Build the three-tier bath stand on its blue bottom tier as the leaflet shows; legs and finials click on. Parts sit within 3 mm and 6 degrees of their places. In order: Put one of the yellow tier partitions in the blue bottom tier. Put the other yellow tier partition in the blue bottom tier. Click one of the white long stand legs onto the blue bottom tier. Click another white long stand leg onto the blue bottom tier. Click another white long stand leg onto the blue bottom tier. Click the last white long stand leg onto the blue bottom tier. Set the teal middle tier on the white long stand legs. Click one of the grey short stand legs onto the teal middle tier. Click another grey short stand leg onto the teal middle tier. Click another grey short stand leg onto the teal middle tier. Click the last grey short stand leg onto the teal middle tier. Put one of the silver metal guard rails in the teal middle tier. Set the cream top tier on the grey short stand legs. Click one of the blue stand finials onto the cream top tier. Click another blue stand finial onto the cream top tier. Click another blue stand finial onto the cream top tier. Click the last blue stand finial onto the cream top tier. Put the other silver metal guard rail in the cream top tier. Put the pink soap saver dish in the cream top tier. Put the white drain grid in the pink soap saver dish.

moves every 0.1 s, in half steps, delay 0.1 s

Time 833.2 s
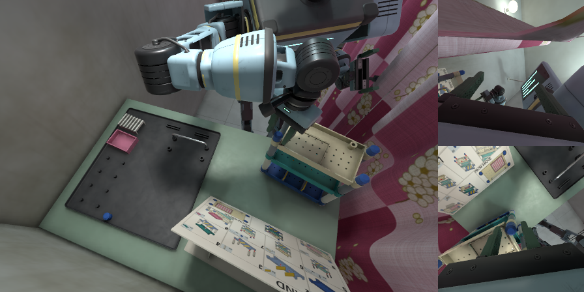C563 R534617319489599490433500574041e464576340 L625626384488419443492443582110e616670492

R415498474499496503500e434506535
R399524469499496503500
R399538469497496503500
R401544470
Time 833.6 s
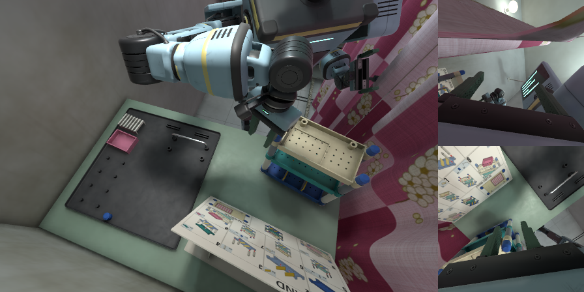C563 R516618314488599488431500573041e449581347 L625626384488419443492443582110e616670492

R401544470497498503500
R401544470496496506500e441538543
R401544470e451532542
R403542469497498503500
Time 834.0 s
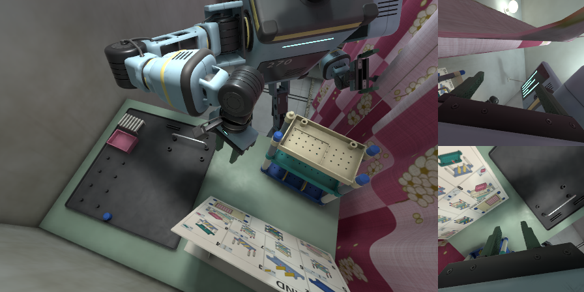C563 R495628307486598485429500571041e437590356 L625626384488419443492443582110e617670492

R401544470497496503500
R401544470497496503500
R401542470497498503500
R402542472497498503500
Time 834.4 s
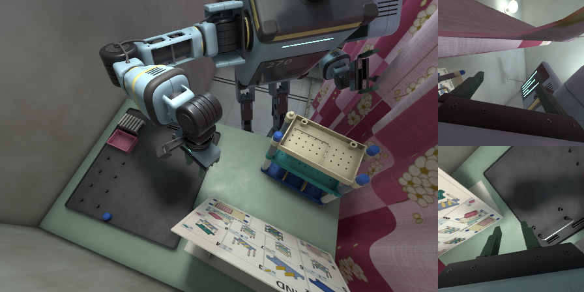C563 R473637300484597483428500569041e428599365 L625626384488419443492443582110e617670492

R402542472496496506500
R401544470
R403542469497498503500
R401542470497496503500
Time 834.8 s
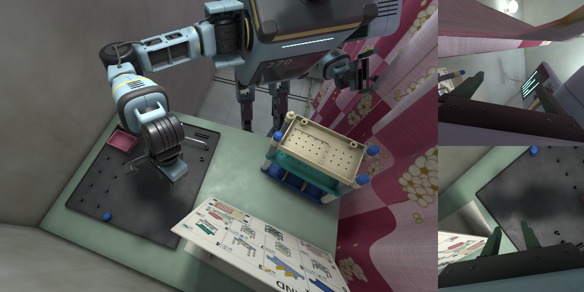C563 R452646293482597481427500568041e424604372 L625626384488419443492443582110e616670492

R401542470495496504500
R401542470495498504500
R403542469495498504500
R403542469497496503500
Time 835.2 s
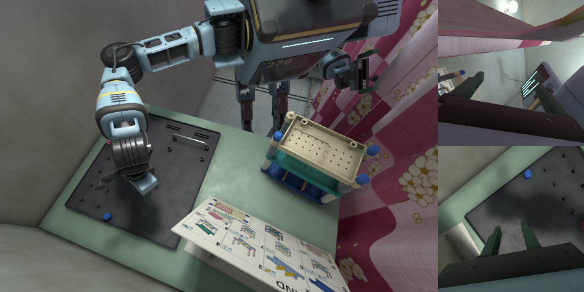C563 R431656286481596478425500566041e423607374 L625626384488419443492443582110e616670492

R401540470497496503500
R403540469495496504500e508502480
R408540470495498504500e514500472
R421532472495498504500
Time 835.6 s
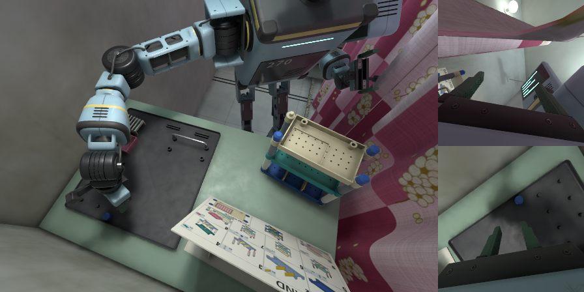C563 R409665280480595475423500564041e425607370 L625626384488419443492443582110e616670492

R438528479497498503500
R459522484
R477516489
R492508494498500501500
